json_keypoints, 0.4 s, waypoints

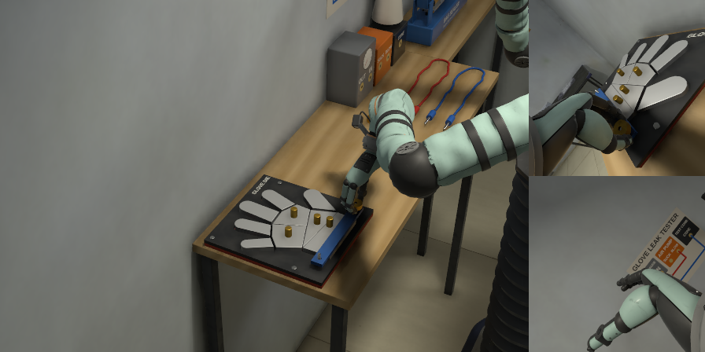R 481 -73 481, 59 79 17, 81 -59 -5, 81, tips 13 -10 103, 18 89 104, 3 89 105. L 439 264 48, 0 0 -100, -14 -99 0, 20, tips 13 -22 105, 21 -55 106, 5 -56 105. Base. Camera -44 1471 1096, 40 -69 -60, -87 -49 -2
{"right": {"points": [410.5, -167.9, 461.2, 440.1, -43.1, 483.5, 521.4, -102.1, 478.8], "thumb": [12.6, -10.2, 103.3], "index": [17.8, 89.0, 104.3], "middle": [3.4, 89.5, 105.3]}, "left": {"points": [439.0, 263.5, 168.0, 436.2, 243.6, 48.0, 441.8, 283.5, 48.0], "thumb": [13.2, -22.2, 104.5], "index": [20.7, -54.8, 105.5], "middle": [4.8, -55.5, 105.5]}, "base": [0.0, 0.0, 0.000]}

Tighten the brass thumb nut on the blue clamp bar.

{"right": {"points": [409.6, -168.1, 461.6, 439.2, -43.3, 483.8, 520.5, -102.4, 479.2]}, "left": {"points": [438.4, 264.0, 167.9, 437.1, 242.5, 47.9, 439.5, 285.4, 47.9], "thumb": [13.2, -21.1, 104.5], "index": [20.8, -55.9, 105.6], "middle": [4.8, -56.5, 105.5]}, "base": [-0.1, -0.4, 0.000]}
